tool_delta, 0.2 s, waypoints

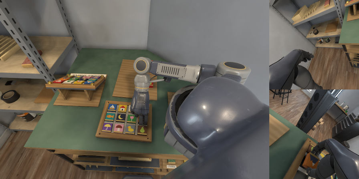R 40 528 292, 0 100 0, -10 0 -100, 37, tips 15 19 124, 24 71 125, 7 72 125, -10 42 56, -22 41 51. L -482 386 -59, 0 100 0, 68 0 -73, 96, tips 15 12 123, 21 -106 124, 4 -106 125, -13 -107 122, -28 -104 102. Base. Head -43 49. Camera 590, 0 75 66, 100 0 0

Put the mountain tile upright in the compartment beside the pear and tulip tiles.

R501500508500505500485t500512498i500494499m500494498r500500500l501499500 L500500500500500500500 B500500500 E501500
